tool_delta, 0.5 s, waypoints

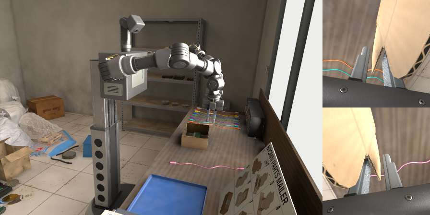R 291 412 1147, -3 100 1, 96 3 -27, 22. L 357 411 1412, -3 100 0, -97 -3 24, 22. Base. Camera 611, 1 29 96, 100 -3 0

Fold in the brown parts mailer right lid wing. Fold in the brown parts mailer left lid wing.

R500501499500500500487 L500500500500500501493 B500500500
